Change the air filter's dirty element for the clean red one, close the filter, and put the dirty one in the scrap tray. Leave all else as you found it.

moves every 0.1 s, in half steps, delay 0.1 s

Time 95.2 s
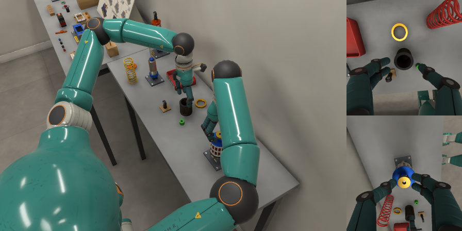C548 R525671383499600500411499454031t500475645i512524647m488523647e521629309 L499685437499600500530500405060t500539645i512462647m488462647e429624460

R500500500500388500500
R500502500500424500500e501506499
hold
R500498500
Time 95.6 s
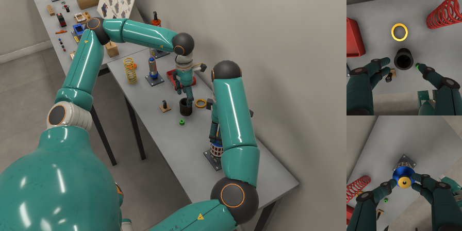C548 R525672383499600499467499406031t500475645i512524647m488523647e522631310 L499685437499600500530500405060t500539645i512462647m488462647e429624460

R500498500500500500500
hold
Rt500502500i500497500m500498500
Rt500504500i500494500m500495500
Rt500504500
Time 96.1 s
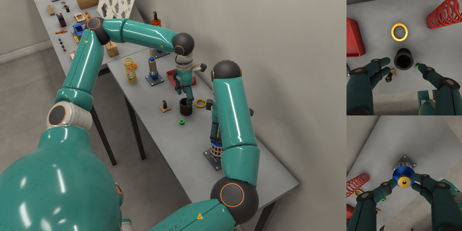C548 R525671383499600499469499405028t500476645i512522647m488522647e522631310 L499685437499600500530500405060t500539645i512462647m488462647e429624460

R501500501500502500500t500504500i500494500m500495500
R501500501500506500500t500499500i500494500m500495500
R500500500500516500500t500499500i500497500m500498500
R500500500500530500500t500505498i500496498m500497498
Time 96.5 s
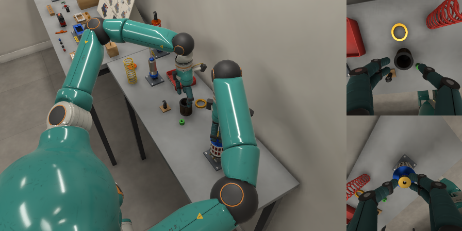C548 R525671383499600499465499406022t500478645i512517647m488518647e521631310 L499685437499600500530500405060t500539645i512462647m488462647e429624460

R499502501501560499500t500511497i500493497m500493497
R499502501501594499500t500515495i500490496m500490496e499490496
R499500501500610500500t500513496i500490496
R499500501499612501500i500489496m500490497e494486500
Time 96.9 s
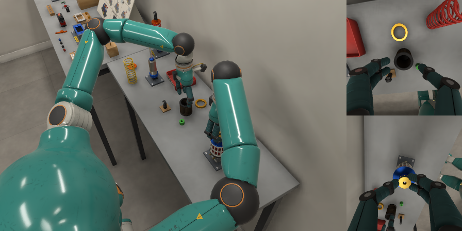C548 R525672383500600500422500438017t500481645i512515646m488517646e521630309 L499685437499600500530500405060t500539645i512462647m488462647e429624460

R499500501500612500500
R499500501500614500500
R499500501500614500500e494486497
R499500501500614500500
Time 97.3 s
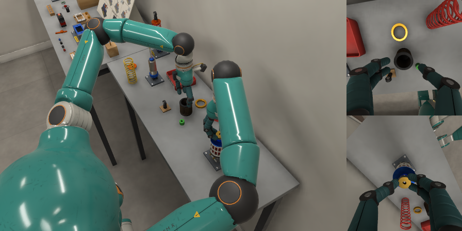C548 R525672382500600499402500518017t500481645i512515646m488516646e521628309 L499685437499600500530500405060t500539645i512462647m488462647e429624460

R499500501500612500500
R500500503500614500500e493484495
R500500503500614500500
R500500503501614499500
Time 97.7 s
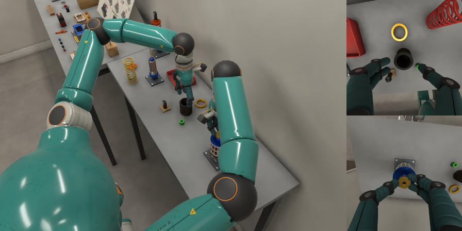C548 R525672382500600499450501586017t500481645i512515646m488515646e519624309 L499685437499600500530500405060t500539645i512462647m488462647e429624460

R500500503503614500500e493480495
R500500503501612501500t500514494i500491496m500492497
R500500503500612500500
R500500503500614500500e490482501
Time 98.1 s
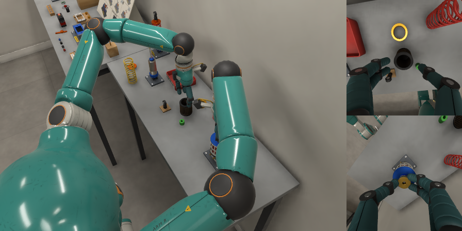C548 R525672382499600499532501595017t500481645i512514646m488515646e518620308 L499685437499600500530500405060t500539645i512462647m488462647e429624460

R500500503501614499500
R499500501501614499500
R499498501500614500500e489480500
R500500503501614501500
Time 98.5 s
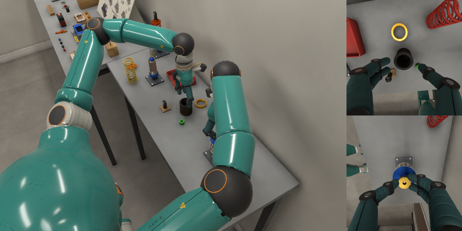C548 R525672382500600499593500537017t500481645i512515646m488516646e516617308 L499685437499600500530500405060t500539645i512462647m488462647e429624460

R500500503500612500500e486480502
R501498501500612500500
R499498501500614500500e484478501
R499500501501614499500
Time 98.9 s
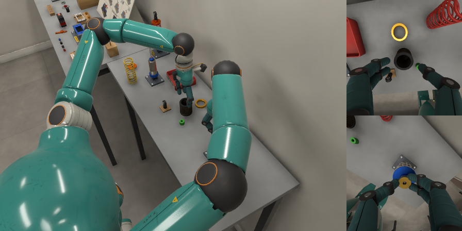C548 R525672383499600499589500454017t500482645i512515646m488516646e513613309 L499685437499600500530500405060t500539645i512462647m488462647e429624460

R499500501500612500500e481478503
R500498500500610500500
R500498500500576500500
hold
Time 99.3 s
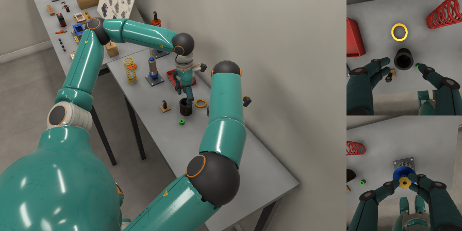C548 R525672383500600500527500404017t500482644i512516646m488517646e510608309 L499685437499600500530500405060t500539645i512462647m488462647e429624460

R499498501500504500500
hold
R499500501500500500500t500510496i500491497m500492497
Rt500504499i500496499m500496499
R497498500500498500500t500499500i500501500m500501500
R497500500500490500500t500498500i500502500m500502500
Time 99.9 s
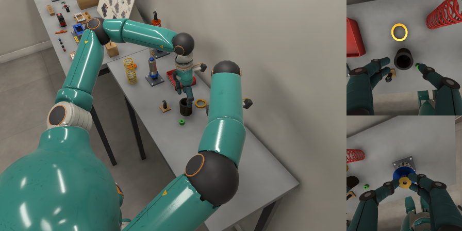C548 R525672383500600500522500402018t500481645i512516647m488517646e509608310 L499685437499600500530500405060t500539645i512462647m488462647e429624460

R500500500500476500500t500497500i500503500m500503500
R500500500500444500500t500497500m500503500e507508499
R500500500500410500500t500499500
R500500500500390500500
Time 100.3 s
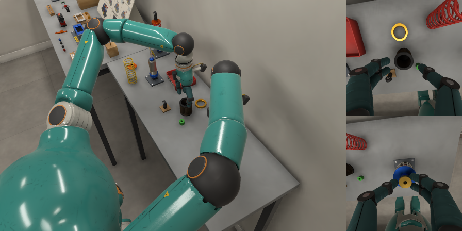C548 R524672383500600500551500414025t500478645i512520647m488521646e510609309 L499685437499600500530500405060t500539645i512462647m488462647e429624460

R501500499500386500500e516518496
R501500499500386500500i500500499
R500500500500386500500t500499500i500502500m500501500
R501502499500386500500t500498500i500503500e511518498
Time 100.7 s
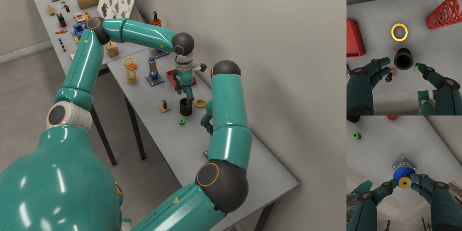C548 R524672383500600500599500483025t500478645i512520646m488521646e514613308 L499685437499600500530500405060t500539645i512462647m488462647e429624460

R503500500500386500500m500501500
R500500500500386500500m500501500
R499502501500386500500t500499501e508516500
R500502500500386500500
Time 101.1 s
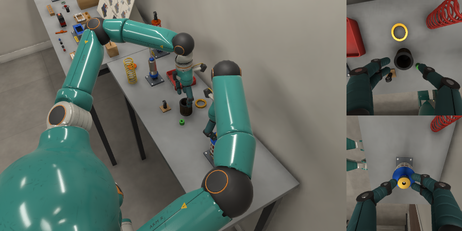C548 R525672383499600500576500564029t500476645i512523646m488523646e517618308 L499685437499600500530500405060t500539645i512462647m488462647e429624460

R500500500500386500500
R500500500500386500500e507516502
R500500500500386500500
R500500500500386500500
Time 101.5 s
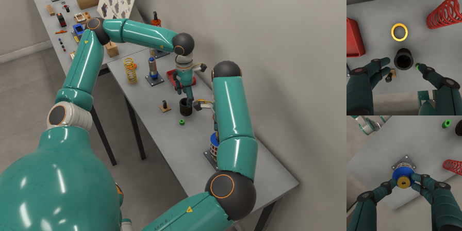C548 R525672383500600500501500600030t500476646i512523647m488523647e518621308 L499685437499600500530500405060t500539645i512462647m488462647e429624460

R500500500500386500500e506514503
R500500500499386499500
R500500500499386499500
R500500500500384500500e504512502
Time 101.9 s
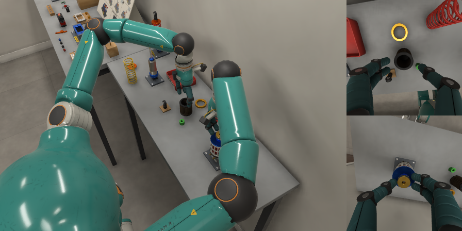C548 R525672383500600499424500565030t500476646i512523646m488523647e520625309 L499685437499600500530500405060t500539645i512462647m488462647e429624460

R500500500500386500500
R500500500500386500500e504512502
R500502500500384500500
R500500500500384500500e503508503
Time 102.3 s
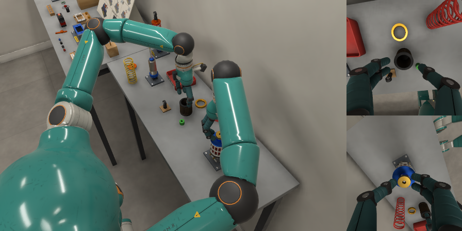C548 R525671383500600500401500484030t500476646i512523647m488523647e521628309 L499685437499600500530500405060t500539645i512462647m488462647e429624460

R500500500500386500500
R500500500500386500500
R500502500500390500500e503512503
R500500500500424500500
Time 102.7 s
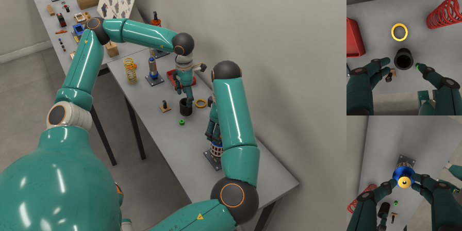C548 R525672383499600500448499414030t500476646i512523647m488523647e522631310 L499685437499600500530500405060t500539645i512462647m488462647e429624460

R500498500500470500500
hold
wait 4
R500502500
hold
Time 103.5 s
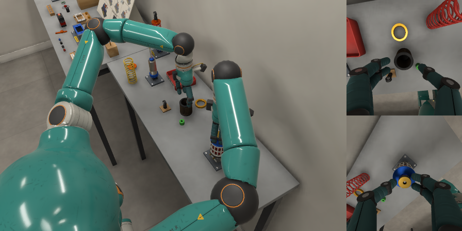C548 R525672383499600500470499405030t500476646i512523646m488523647e522631310 L499685437499600500530500405060t500539645i512462647m488462647e429624460

hold
hold
Rt500506500i500495500m500495500
hold
R500500500500502500500t500506500i500495500m500495500
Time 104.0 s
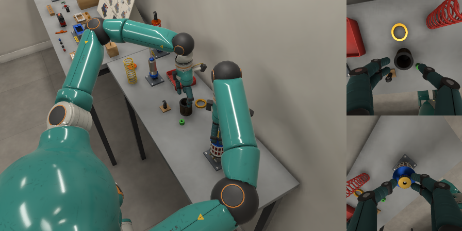C548 R525672383499600500469500405025t500479646i512521647m488521647e522632310 L499685437499600500530500405060t500539645i512462647m488462647e429624460

R500500500500508500500t500501499i500495500m500495500
R500500500500520500500t500500499i500495500m500499500
R500502500500536500500t500509497i500496498m500495498
R500502500500568500500t500517494i500492496m500490496e499492496
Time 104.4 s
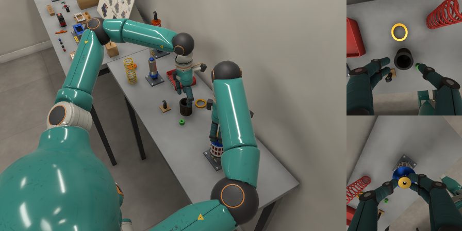C548 R525672383499600500459499409021t500479646i512517647m488518647e522632310 L499685437499600500530500405060t500539645i512462647m488462647e429624460

R499500501500598500500t500522491i500488495m500485494
R499500501500610500500e496484498
R497500500500612500500t500519492i500487495
R497498500500614500500
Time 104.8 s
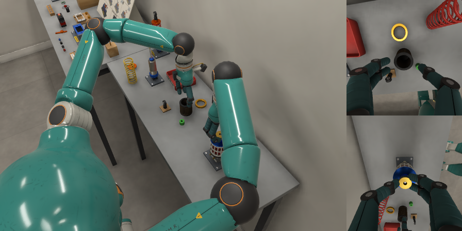C548 R525672383500600500409500459016t500483645i512516646m488517646e521629309 L499685437499600500530500405060t500539645i512462647m488462647e429624460

R496498501500616500500e494484500
R496500501500616500500
R497498503500614500500
R497498503501614501500e494484500
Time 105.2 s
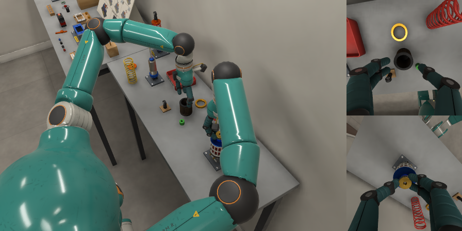C548 R525672382500600499410500544016t500483645i512516646m488517646e520627309 L499685437499600500530500405060t500539645i512462647m488462647e429624460

R497500503503614500500
R498498504500614500500
R498498504500614500500e493486501
R498498504500614500500
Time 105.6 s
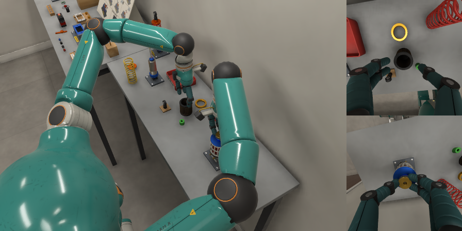C548 R525672382500600499475501597016t500482645i512516646m488517646e520624308 L499685437499600500530500405060t500539645i512462647m488462647e429624460

R500498506501614499500e490480498
R500498506501614499500
R501498504503610500500e490478498
R501498504503590500500
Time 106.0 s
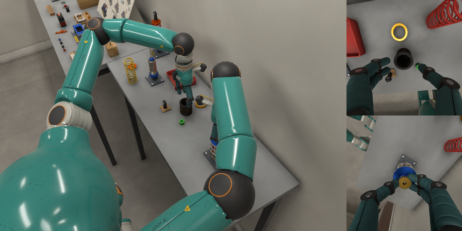C548 R524672382500600499557501582016t500482645i512515646m488517646e518620308 L499685437499600500530500405060t500539645i512462647m488462647e429624460

R501498504500568500500
R501498504500558500500
R503498503501554499500
R503498503501542499500
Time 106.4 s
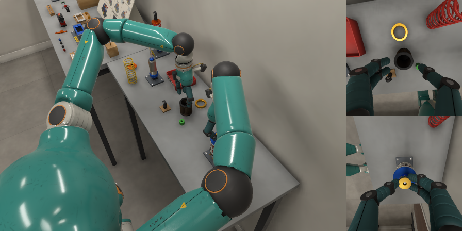C548 R524672382499600499590501543016t500482645i512515646m488517646e516618308 L499685437499600500530500405060t500539645i512462647m488462647e429624460

R503498503500528500500
R503498503500520500500
R500500500500494500500
hold
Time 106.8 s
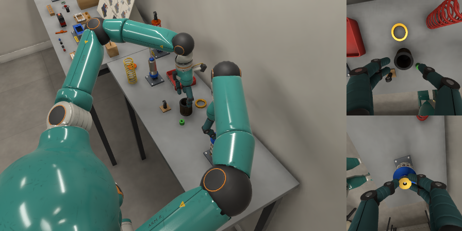C548 R524672383499600499597501526016t500482645i512515646m488517646e516617308 L499685437499600500530500405060t500539645i512462647m488462647e429624460

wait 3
Rt500512496i500493498m500491497
R500500500500498500500t500502500i500499500m500498500
Rt500499500i500501500m500501500
Rt500498500i500502500m500502500
